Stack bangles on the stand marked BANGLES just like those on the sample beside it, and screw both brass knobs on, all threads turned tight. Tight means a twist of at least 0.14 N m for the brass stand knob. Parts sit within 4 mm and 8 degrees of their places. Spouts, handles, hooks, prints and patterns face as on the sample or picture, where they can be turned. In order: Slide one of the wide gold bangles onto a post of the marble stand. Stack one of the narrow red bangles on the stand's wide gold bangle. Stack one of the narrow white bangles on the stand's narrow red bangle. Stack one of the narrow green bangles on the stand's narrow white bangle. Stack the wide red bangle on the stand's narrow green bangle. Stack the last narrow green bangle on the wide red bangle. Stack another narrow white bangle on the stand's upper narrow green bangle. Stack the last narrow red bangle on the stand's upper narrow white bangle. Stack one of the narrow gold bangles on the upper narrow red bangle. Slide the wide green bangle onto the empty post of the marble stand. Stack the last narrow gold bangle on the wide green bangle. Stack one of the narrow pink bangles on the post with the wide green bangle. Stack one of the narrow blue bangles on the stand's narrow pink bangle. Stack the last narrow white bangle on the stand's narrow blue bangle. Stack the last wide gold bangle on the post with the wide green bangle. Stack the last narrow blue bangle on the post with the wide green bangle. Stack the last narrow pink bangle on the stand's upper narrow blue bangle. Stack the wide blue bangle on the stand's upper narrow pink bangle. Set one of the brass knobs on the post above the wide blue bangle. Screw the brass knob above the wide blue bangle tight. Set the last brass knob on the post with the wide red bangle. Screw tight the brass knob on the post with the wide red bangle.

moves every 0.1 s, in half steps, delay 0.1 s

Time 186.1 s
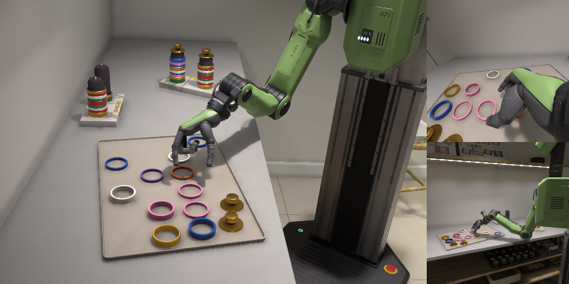C528 R496648500501576435400502500044t515506625i515587626m506543575r490540566e556643589

R502504500
hold
R500500500500500500500
R500500500
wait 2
R496506483500498500500
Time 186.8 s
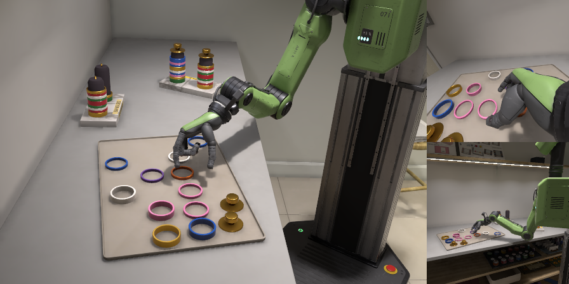C528 R497649500501574433400500499044t515506625i515587626m506543575r490540566e557644591

R492514465500496500500
R491524459500494500500
R493532461500494500500
R495530476
R497528493
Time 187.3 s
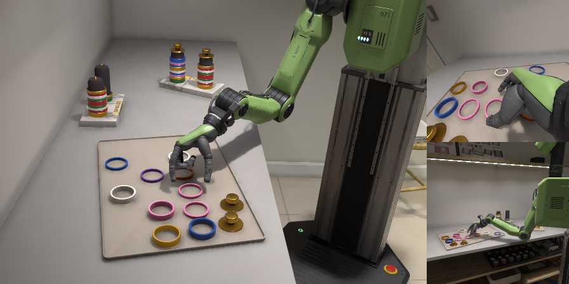C528 R495655491504574433400500495044t515506625i515587626m506543575r490540566e558643584

R500526502
R500522502500498500500
R500514500
R500504500500500500500
hold
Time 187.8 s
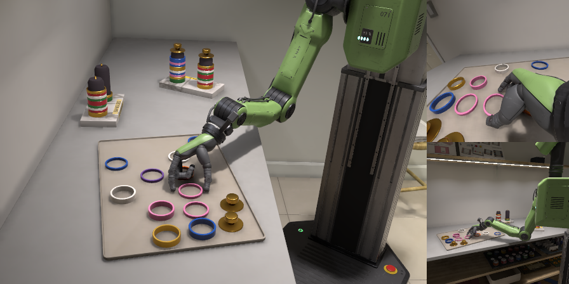C528 R495660491504574433400500494044t515507625i515587626m506543575r490540566e559643584

Rt500499500
hold
Ri500499500m500500499
Rt499501500i500498500m500500498r500500499
Rm500500497r500500498
hold
Rt499502500i500499500m500500498
Ri500499500r500501499
hold
Ri500499500
hold
Rt499502500i500499500
Rt500502500i500499500
hold
Rt500502500i500499500
hold
Rt499502500i500498500
R500500500
Ri500499500
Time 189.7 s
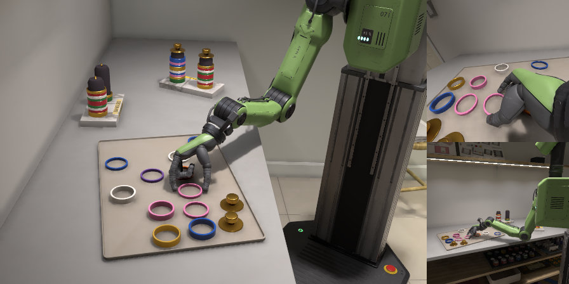C528 R495660491504574433400500494038t516510625i515582626m506543571r490541563e559643584

R500498500t499500500i500501500m500500502r500499501
Ri500502500m500500503r500499503
Rt500499500
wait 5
Rt500504500i500496500
R500502500
Ri500495500
Rt500501500i500498500
Rm500500499r500500499
Rm500500498r500500498
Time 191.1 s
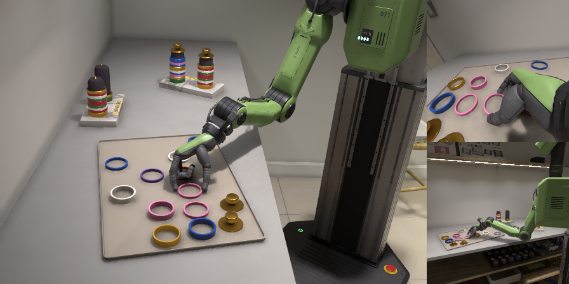C528 R495660491504574433400500494036t515511625i515581626m506543574r490540566e559643585

Rt499502500i500498500
Rm500500498r500501498
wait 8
R500484498
R498466500500502498500
R489456502506506493500
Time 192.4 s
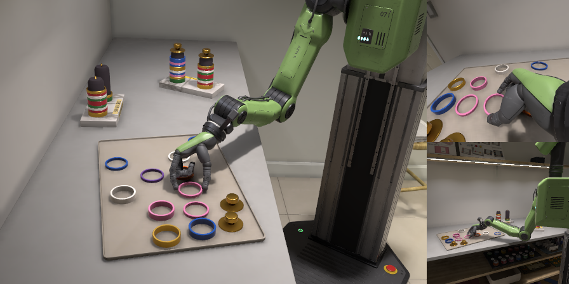C528 R495658491504574433400500494036t515511625i515581626m506543571r490541563e559643584

R482456506514512485500
R469452517517518481500
R457450533516524483500
R447450551511528488500
R442454564508532494500
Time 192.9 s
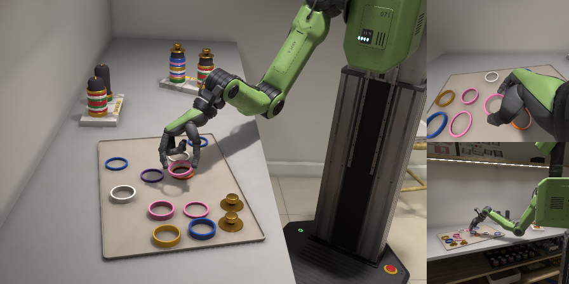C528 R487645497504581441402513512036t515511625i515581626m506543571r490541563e549637578

R441458575502532500500t501503500
R444462579499532506500
R447468584498530508500
R449470587498530510500
R449470587498530510500
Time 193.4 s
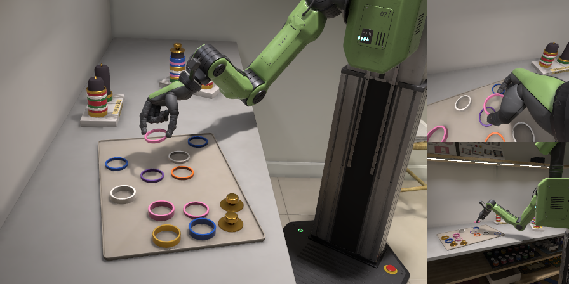C528 R471635518484581443409511541036t515511625i515581626m506543571r490541563e536632588

R449472587500532508500
R451474587500532508500
R451476587501534506500
R453476588503534507500
R455478586503534505500
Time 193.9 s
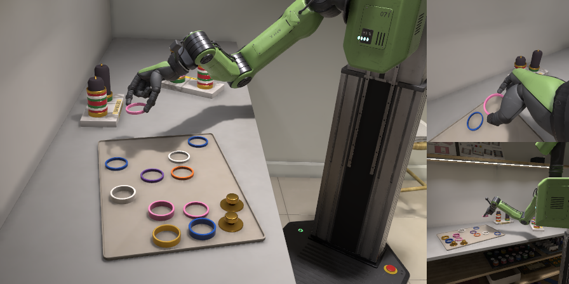C528 R456627542462579451426505567036t515511625i515581626m506543571r490541563e527624605

R455478586503536505500
R456478584501536504500
R460480583501536504500
R460482583503536505500
R460482585503536505500
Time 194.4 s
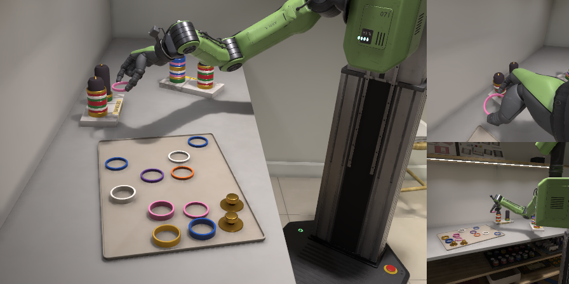C528 R444622565445577469452501588036t515511625i515581626m506543571r490541563e520615615

R460482585503536505500
R461486585501536504500
R461490589501536502500
R458494591501534502500
R458498591499534504500
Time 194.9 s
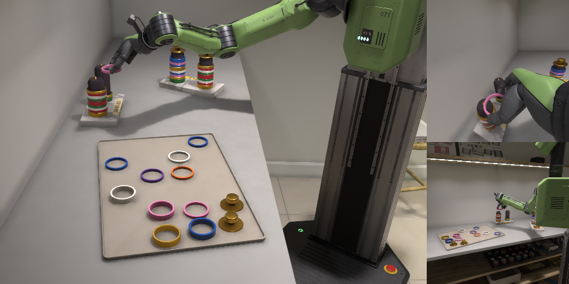C528 R432618590435576491484498599036t515511625i515581626m506543571r490541563e516606620

R461504589499530504500
R464508582500526502500
R473506563498520501500
R484504541498514501500
R493502521
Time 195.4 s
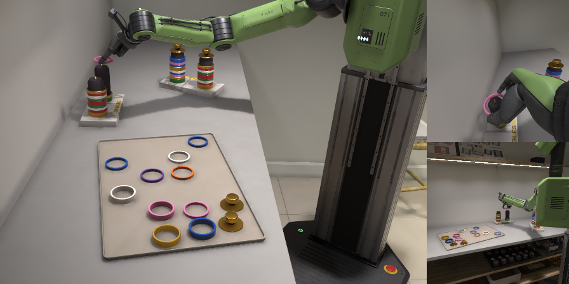C528 R422620611433574505508500600036t515511625i515581626m506543571r490541563e513600622

hold
hold
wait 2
Rt499502500i500497500
hold
R502498499
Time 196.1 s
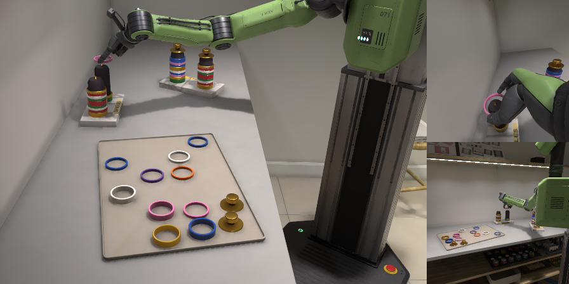C528 R421620613433574506510500600036t515511625i515581626m506543571r490541563e513599622

hold
R500498500
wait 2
R493506511
R487514520500502500500
R488520518
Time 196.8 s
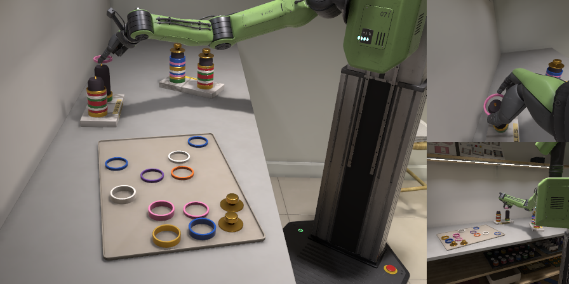C528 R421620614433574507510500600036t514511625i515581626m506543571r490541563e513599622

R491526510
R497526505500498500500
R500524502501498502500
R502524500501498502500t501503500i500498500
R502526499501496504500
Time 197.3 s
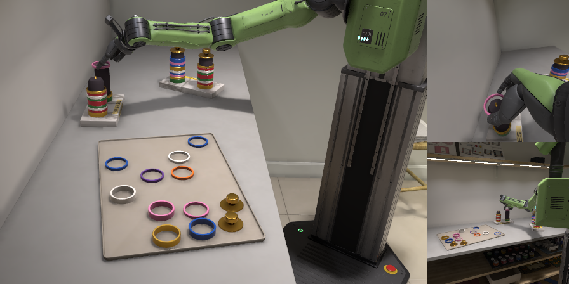C528 R419627617433574506509500600036t514511625i515581626m506543571r490541563e514601622

R502534499501494506500
R500544500500492508500
R500552500499492504500
R502554500500490502500
R500552500500488500500
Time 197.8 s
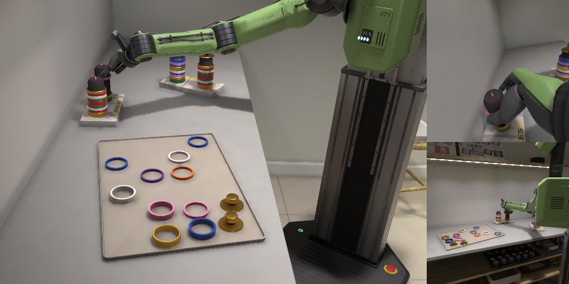C528 R419637617429570502504500600036t515511625i515581626m506543571r490541563e517605625

R500548502500488500500
R500540502500490500500
R500528500500492500500
R500514500
R500504500500498500500
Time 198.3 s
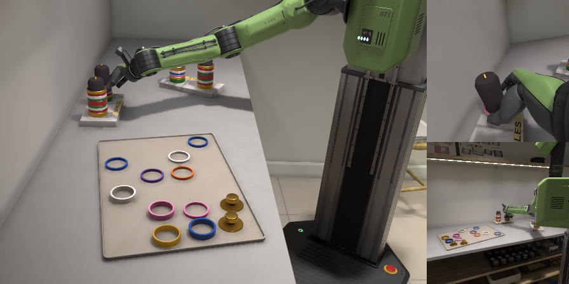C528 R419649617429570495494500600036t515511625i515581626m506543571r490541563e520608627

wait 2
Rt500501500i500499500
Rt499500500i500501500
Rt500498500i500502500
Rt500497500i500503500
Rt500496500i500504500
Ri500505500m500500501r500500501
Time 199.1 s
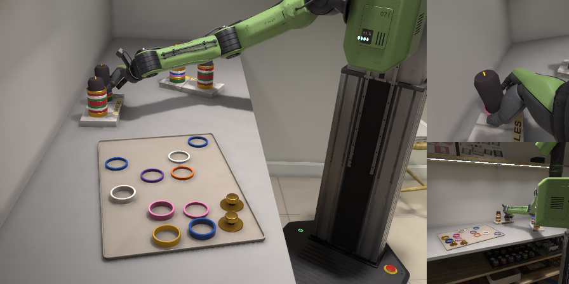C528 R419650617429570495493500600040t515509625i515584626m506543571r490541563e520609627

Rt500498500m500500502r500499502
Rm500500503r500499502
hold
Rr500500501
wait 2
R511490498500506500500t500499500
R521482499500514500500t500500499i501499500m500500499r500500499
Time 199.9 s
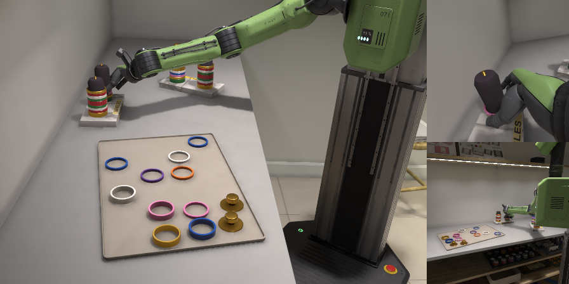C528 R419650617429570495493500600045t515506625i515588626m506543574r490540566e520609627

R529474501500520500500t500499500i501500500m500501500r500500501
R533470500500522500500t500501500i500499500m500500499r500500499
R536468496503520497500t500502500m500500501r500500501
R537470490505512495500i500499500m500500499r500500499
R538476470509496490500m500500498r500500498
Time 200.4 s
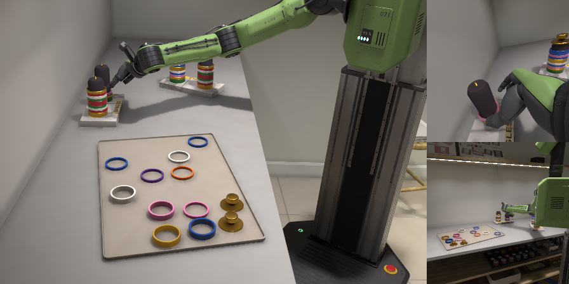C528 R427643617430571507510499600044t515506625i515587626m506544573r490540565e520608627

R537484447512480484500t500501500i500499500m500500501r500500501
R533492428508470483500t500499500i500501500
R528498416503466486500
R523502411498464489500
R521504408496464491500t500499500
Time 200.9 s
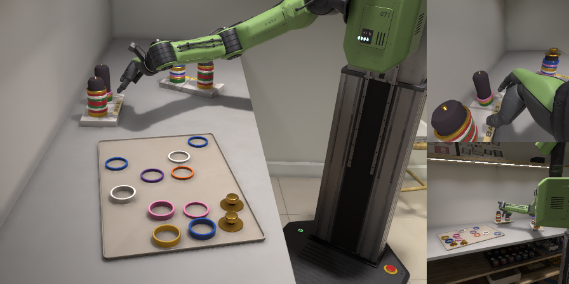C528 R436639601438578501491492599043t515507625i515587626m506544574r490540566e521610627

R519506408493464494500
R515506409493464496500
R513504409493462496500
R516504407492462498500
R516506407492462500500
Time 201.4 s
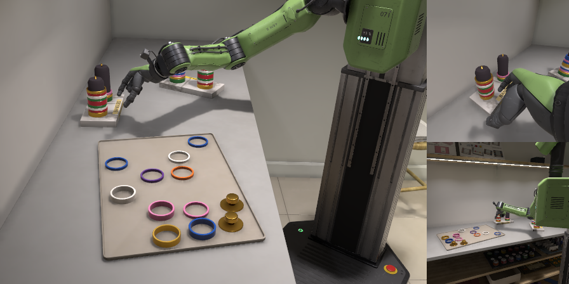C528 R442640576446581476457498590044t515507625i515587626m506544574r490540567e523616621

R515506409491464502500
R515506409491464502500
R515506409491464504500
R516508407493464504500
R517512410492464506500
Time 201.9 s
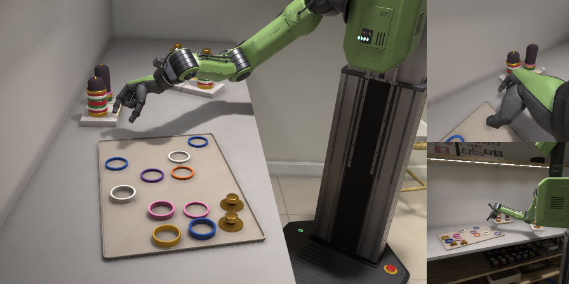C528 R446642550458577453429504570044t515507625i515587626m506544574r490540567e527623613

R516516413494464507500
R515522426496468507500
R510524447499476506500
R507524471501484504500
R503514488501492502500
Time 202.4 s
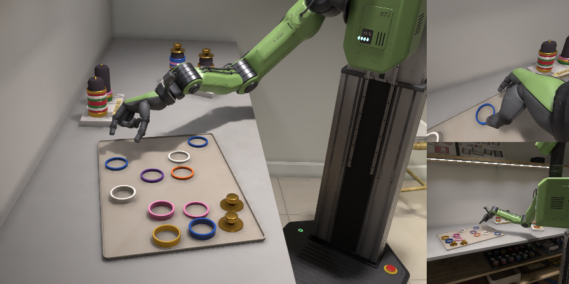C528 R450646529470574439411501545044t515507625i515587626m506544574r490540567e532629604

R500506498
hold
hold
hold
R491506486500496500500
R482514473500494500500
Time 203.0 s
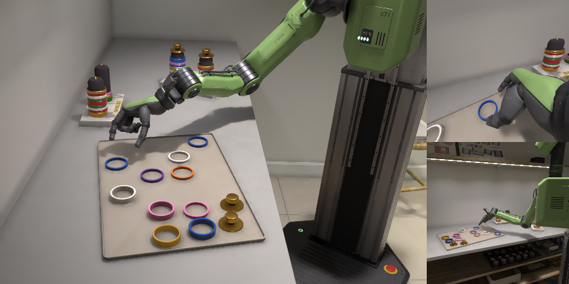C528 R451648527472574439409500542044t515507625i515587626m506544574r490540567e533630603

R477524468500492500500
R480532471502492500500
R488532483500494500500
R495530495500496500500
R498526501
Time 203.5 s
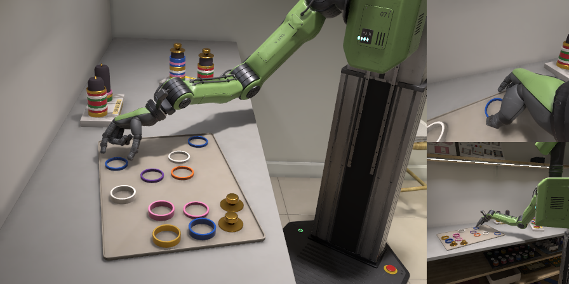C528 R446654520475574438407500536044t515507625i515587626m506544574r490540567e533630594

R500522502500498500500
hold
R502504500
hold
hold
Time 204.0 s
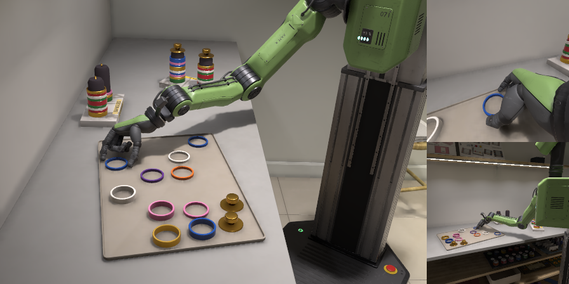C528 R446660520477574437406500535044t515507625i515587626m506544574r490540567e533630594

Rt500503500i500498500
Rt500504500i500497500
Ri500497500
Rt499503500i500497500
Rt499503500i500496500
Rt499503500i500496500
Rt500503500i500496500
R498500500t499500500i500499500r500500499
Rt500501500i500499500m500500498r500500498
Rt500502500i500498500m500500497r500500497
Rt500503500
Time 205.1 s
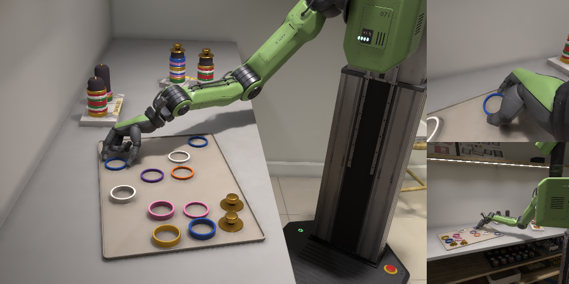C528 R446660520477574437406500535037t516511625i515581626m506544573r490540565e533630594

Rm500500498
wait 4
R500482500500502500500
R499462504500504500500
R493442519498512500500
R487432538499520498500
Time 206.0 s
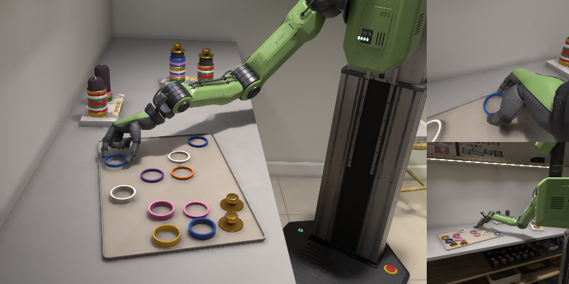C528 R446656520476574437407500536036t516511625i515581626m506544571r490540563e533630595

R480432557500524498500
R475436572500528500500
R473442580502530500500
R473446582502532499500
R475448582502532500500
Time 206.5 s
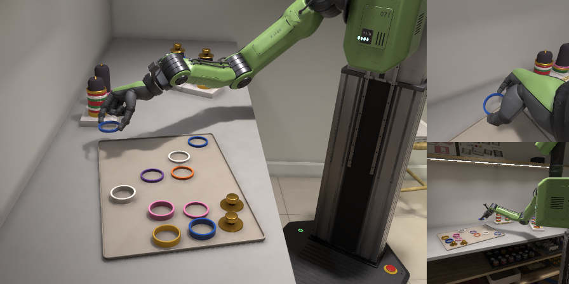C528 R439638537462574445418500557036t515511625i515581626m506544571r490540563e526623603

R476448585502532500500
R476450587502534500500
R476450587501534502500
R478454587501534502500
R479460588501536502500
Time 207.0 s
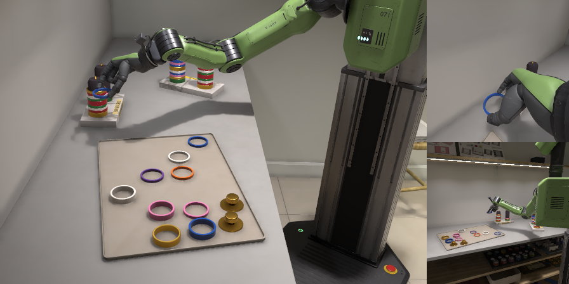C528 R433626558447574459437499578036t515511625i515581626m506544571r490540563e519614613

R479466588501536502500
R482472586502536500500
R484482585500536500500
R485490583500536500500
R487498583500536500500
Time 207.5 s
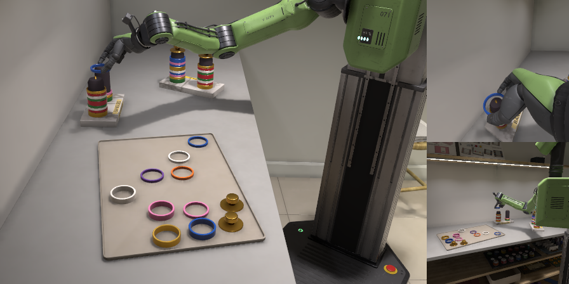C528 R426616585435574482470498595036t515511625i515581626m506544571r490540563e515605619

R489504584500536500500
R489510582498534500500
R490512576498530500500
R495512556500524500500
R497508538500516500500
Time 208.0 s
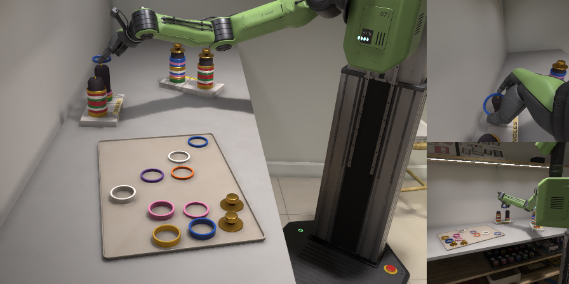C528 R422618608433574502502499600036t515511625i515581626m506544571r490540563e513600622

R499504520500508500500
hold
hold
hold
hold
R493508511500502500500
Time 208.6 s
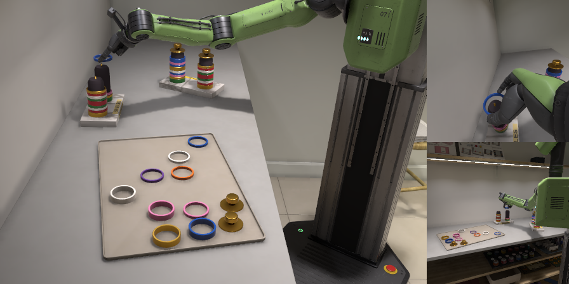C528 R422619613433574507509499600036t515511625i515581626m506544571r490540563e513599622

R487518520
R488526516
R494530507
R498528501500498502500
R500526500
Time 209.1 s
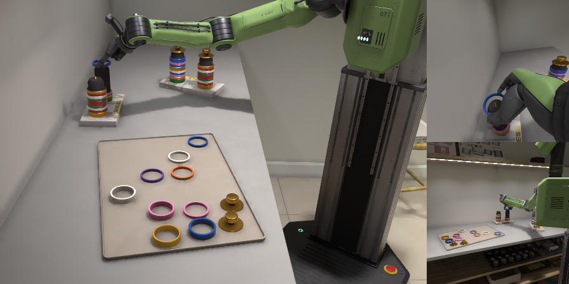C528 R419625616433574507510500600036t515511625i515581626m506544571r490540563e513600622

R500526500500498500500
R500532500
R500542500500496500500
R500552500500492500500
R500558502500490500500
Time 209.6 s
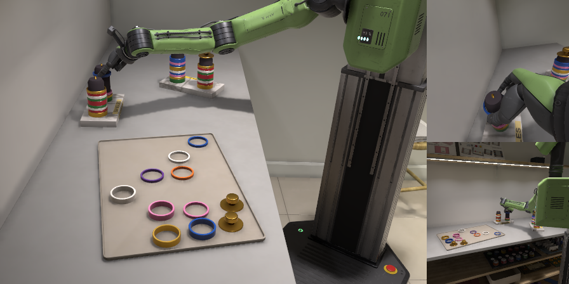C528 R419635616432574504507500600036t515511625i515581626m506544571r490540563e515603623

R500556500500490500500
R502546500500492500500
R502532500500492500500
R500516500
hold
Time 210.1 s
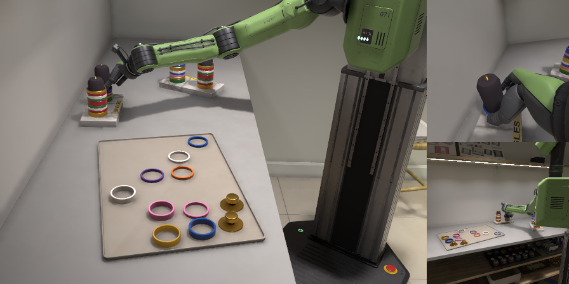C528 R419647617432574499498500600036t515511625i515581626m506544571r490540563e518608624

hold
hold
Rt499501500i500499500
Rt500501500i500499500
Rt500498500i500502500
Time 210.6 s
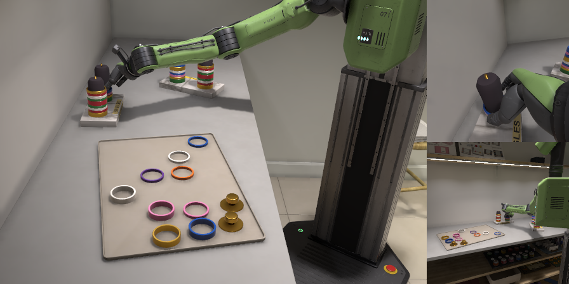C528 R419647617432574499498500600037t515511625i515581626m506544571r490540563e518608624

Rt500497500i500503500
Rt500496500i500504500
Rt500496500i500505500m500500501r500500501
Rm500500502r500500502
Rm500500503
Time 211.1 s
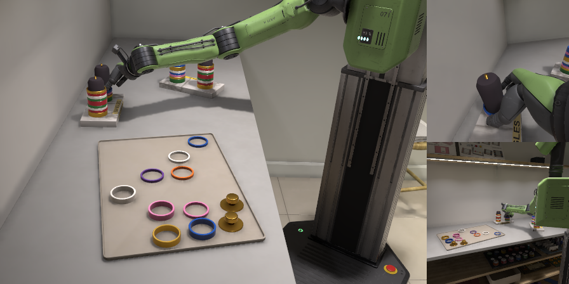C528 R419647617432574499498500600044t515507625i515587626m506544571r490540564e518608624

hold
Rr500500501
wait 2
R511490498500506500500t500501500
R521482499500514500500i500499500m500500499r500500499
R529474499500518500500i500501500m500500501r500500499
R533470498500520500500t500501500i500499500m500500499r500500499
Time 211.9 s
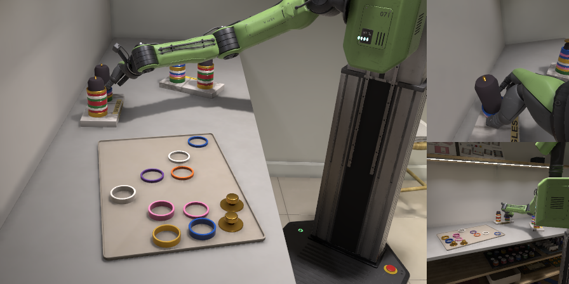C528 R422646617432574502503500600045t515506625i515588626m506544574r490540566e518608624

R536470496502518499500m500500498r500500499
R537470492507510497500r500500498
R540476479512494493500t500499500m500500502r500500501
R543484465517478490500t500501500m500500501r500500501
R546492453516470492500m500500499r500501500
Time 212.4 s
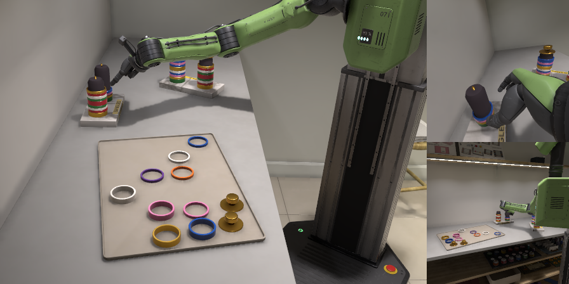C528 R431638614435575512513495599044t515507625i515587626m506544573r490540564e519607626

R546498445512468491500r500500498
R545502441508466492500t500501500i500499500m500500498r500500498
R543504438506466493500i500500499m500500502r500500502
R543506438504466493500t500501500i500499500m500500501r500500501
R543506438504464493500t500499500i500501500m500500502r500500502
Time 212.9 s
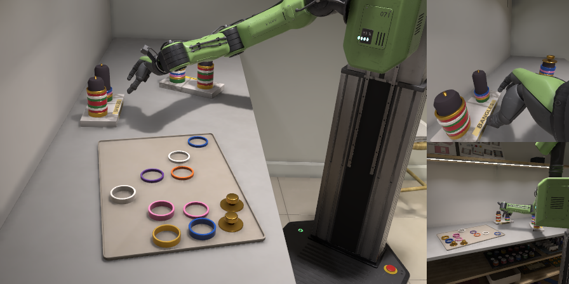C528 R444637599438579501481484597042t515508625i515586626m506544572r490540564e523609633

R544508436501464494500
R544508436499464496500
R544506436499464496500m500500501
R546506437497464495500
R548506437495464497500
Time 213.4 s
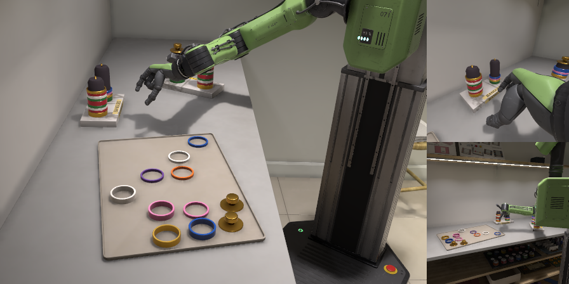C528 R457639582445582482449484585043t515507625i515587626m506544574r490540566e527612635

R548508437495464497500
R548506437493464496500
R550506436492466498500
R552508436490466498500
R552508436488466497500
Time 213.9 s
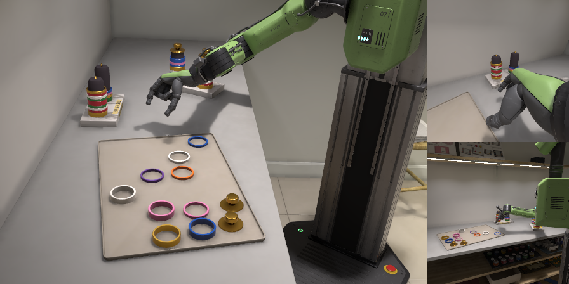C528 R470641564457582461424490564043t515507625i515587626m506544574r490540566e531617636

R552510436488466499500
R554512437486466499500
R553518441486468499500
R547524447486472497500
R534528461490478498500
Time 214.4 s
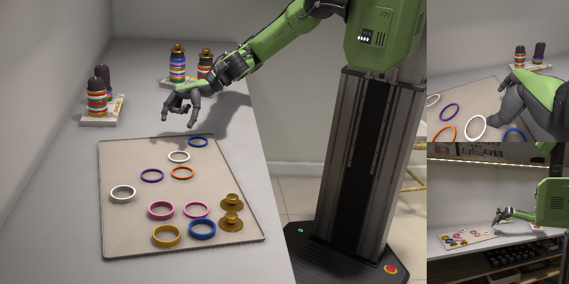C528 R485643546474576441407497537043t515507625i515587626m506544574r490540566e539625636

R520528476496484499500
R511518490
hold
hold
hold
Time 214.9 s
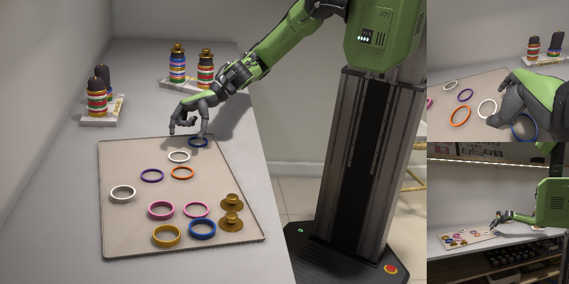C528 R490648540482574435403500526043t515507625i515587626m506544574r490540566e545629635

hold
R492506484500498500500
R483514469
R480524462498496500500
R482532465500494500500
R488532481500494500500
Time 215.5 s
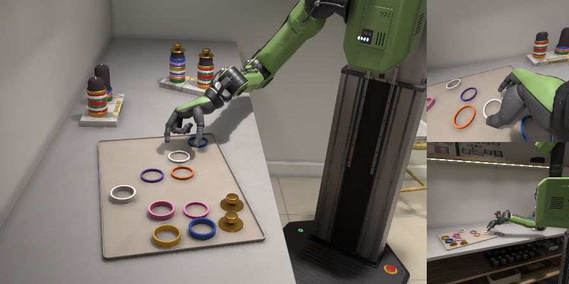C528 R487653534484574434403500523043t515507625i515587626m506544574r490540566e547634628

R495528495500494500500
R498526500
R500522500500496500500
R500512500
hold
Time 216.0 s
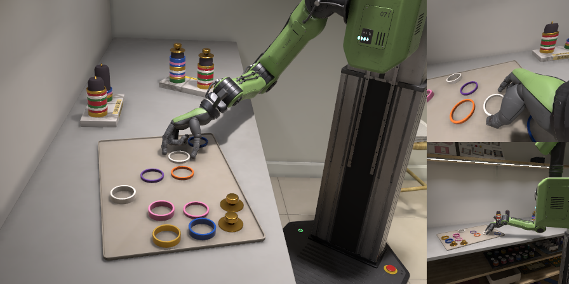C528 R486660532487574434402500519043t515507625i515587626m506544574r490540566e550636625

R500500500
hold
R500500500t500502500i500497500
Rt500503500i500496500
Ri500496500
Rt499503500i500496500
Rt499503500i500495500
Rt499503500
